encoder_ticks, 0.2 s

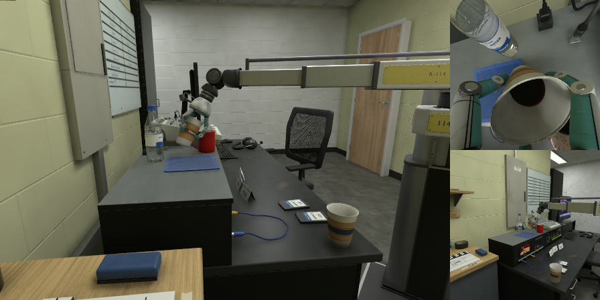R joints 66 213 218 21 -66 106, 522 -851 103, 46 -23 -86, -89 -13 -44, 66, tips 0 -38 147, 39 23 146, -34 20 147. Torso joints 774. Camera 1225 -90 270, -76 -61 -23, -63 78 -1
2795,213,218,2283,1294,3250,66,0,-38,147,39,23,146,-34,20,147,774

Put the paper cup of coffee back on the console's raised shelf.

2792,216,221,2273,1288,3243,52,0,-30,145,32,19,145,-24,13,145,774
